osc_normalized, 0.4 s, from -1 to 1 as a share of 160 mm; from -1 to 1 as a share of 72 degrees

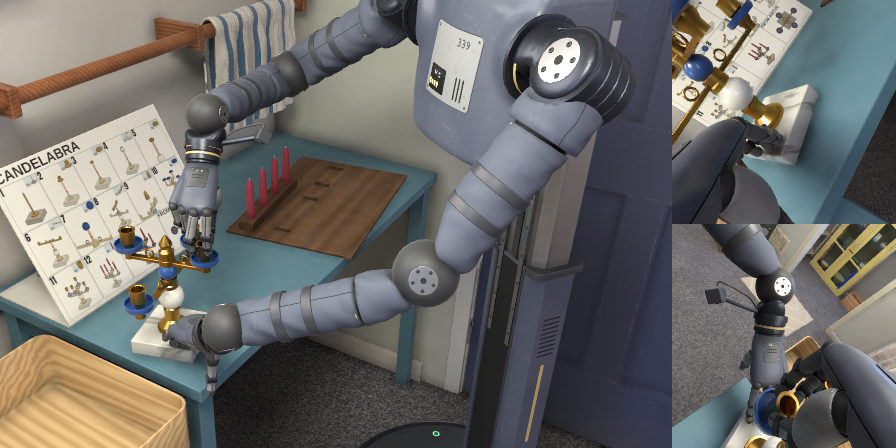R 484 -141 223, 0 1 -100, 49 87 0, 15, tips 14 34 123, 19 64 126, -2 65 125, -10 43 56, -22 42 51. L 532 -67 30, 12 -18 -98, -8 98 -19, 96, tips 15 12 123, 21 -106 124, 4 -107 125, -13 -107 122, -28 -104 102. Base. Camera 735 935 882, -36 -79 -49, -91 40 3

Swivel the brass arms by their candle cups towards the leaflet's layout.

[0.019, 0.025, -0.002, 0.005, -0.002, -0.045, 0.96, -0.007, -0.156, 0.080, 0.001, 0.140, 0.060, -0.034, 0.128, 0.068, 0.000, 0.000, 0.000, 0.000, 0.000, 0.000, 0.004, 0.000, 0.016, 0.000, 0.000, 0.000, -0.85, 0.000, 0.000, 0.000, 0.000, 0.000, 0.000, 0.000, 0.000, 0.000, 0.000, 0.000, 0.000, 0.000, 0.000, 0.000, 0.000, 0.000, 0.000]
